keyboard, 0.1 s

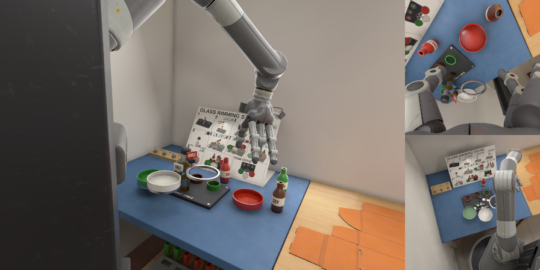R 167 285 808, -18 98 -5, 23 -1 -97, 119, tips 0 -72 176, 30 125 157, 0 70 179, -30 125 156. Base. Camera 499, 1 29 96, 100 -5 0

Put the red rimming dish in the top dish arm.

> d8 f20 w1 e1
